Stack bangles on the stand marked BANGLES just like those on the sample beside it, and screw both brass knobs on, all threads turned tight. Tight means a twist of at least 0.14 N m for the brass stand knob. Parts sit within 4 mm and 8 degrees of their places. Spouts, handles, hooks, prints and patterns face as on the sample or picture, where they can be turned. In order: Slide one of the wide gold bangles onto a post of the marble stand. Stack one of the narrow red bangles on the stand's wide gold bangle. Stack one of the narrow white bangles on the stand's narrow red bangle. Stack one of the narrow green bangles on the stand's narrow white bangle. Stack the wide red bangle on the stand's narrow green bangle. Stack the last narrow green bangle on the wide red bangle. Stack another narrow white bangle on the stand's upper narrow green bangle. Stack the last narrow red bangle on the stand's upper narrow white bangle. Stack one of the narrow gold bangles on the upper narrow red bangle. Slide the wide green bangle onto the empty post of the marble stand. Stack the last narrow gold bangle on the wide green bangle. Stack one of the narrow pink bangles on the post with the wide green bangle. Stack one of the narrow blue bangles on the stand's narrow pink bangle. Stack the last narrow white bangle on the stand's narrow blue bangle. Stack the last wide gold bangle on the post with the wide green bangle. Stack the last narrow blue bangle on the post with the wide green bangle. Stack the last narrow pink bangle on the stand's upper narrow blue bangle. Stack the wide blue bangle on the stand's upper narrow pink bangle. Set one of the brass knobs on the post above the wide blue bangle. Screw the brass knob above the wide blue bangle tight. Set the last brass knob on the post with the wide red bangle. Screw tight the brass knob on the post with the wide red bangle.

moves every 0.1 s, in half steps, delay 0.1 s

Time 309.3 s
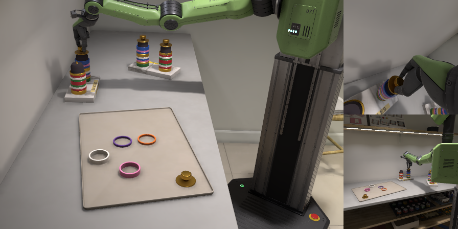C528 R418623617500600500441500581014t515526625i516565625m507545569r490541562e505586609

Rt500497500i501505500
Rt494499500i506502500
Rt487503500i512498500
Rt484507500i514494500
Rt489508500i510492500
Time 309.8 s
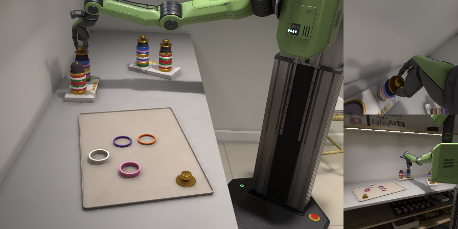C528 R417623617500600500441500581017t505524625i525568626m507545569r490541562e505586609

Rt499510500i502490499
Rt509515498i494486496
Rt513517497i491483494
Rt516511498i493487495
Ri493487495
